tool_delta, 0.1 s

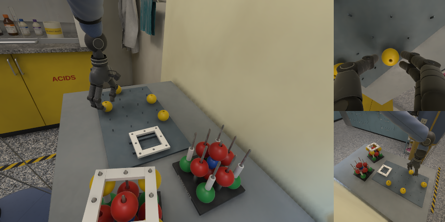R -244 413 605, 0 100 0, -37 0 -93, 56, tips 0 -40 177, 15 39 178, -15 39 178. Base. Camera 471, 5 59 81, 100 -9 0

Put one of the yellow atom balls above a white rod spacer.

R499501511500500500501t500500500i500501500m500499500 B500500500
